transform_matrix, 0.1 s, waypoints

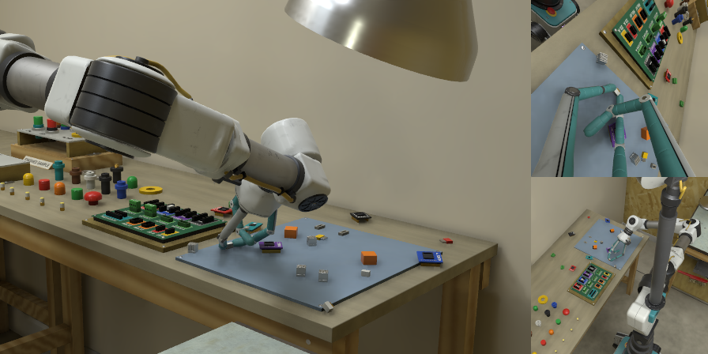R 435 -354 18, 21 67 -71, 93 8 35, 35, tips 0 -14 200, -38 -22 123, -11 7 200. Base. Camera -448 -1244 418, 72 66 -22, 67 -74 2
matrix: -0.293 0.932 0.213 0.435 0.735 0.078 0.673 -0.354 0.611 0.354 -0.708 0.018; gripper: 0.035; thumb: 0.000 -0.014 0.200; index: -0.038 -0.022 0.123; middle: -0.011 0.007 0.200
base: 0.000 0.000 0.000

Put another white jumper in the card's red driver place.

matrix: -0.295 0.930 0.219 0.435 0.737 0.076 0.671 -0.354 0.608 0.359 -0.708 0.017; gripper: 0.019; thumb: 0.000 -0.009 0.198; middle: -0.003 0.000 0.197
